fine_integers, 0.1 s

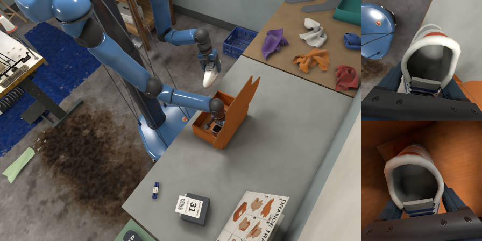R 575 -11 851, 14 12 -98, -98 13 -12, 74. L 370 191 1012, 23 0 -97, 94 26 22, 74. Base. Camera 901 -555 2030, -41 32 -85, 79 59 -15
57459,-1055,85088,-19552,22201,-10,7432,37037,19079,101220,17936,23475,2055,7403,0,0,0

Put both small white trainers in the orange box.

57491,-1052,85172,-19549,22198,-14,8432,37068,19106,101326,17908,23466,2061,6452,-2,-13,-1
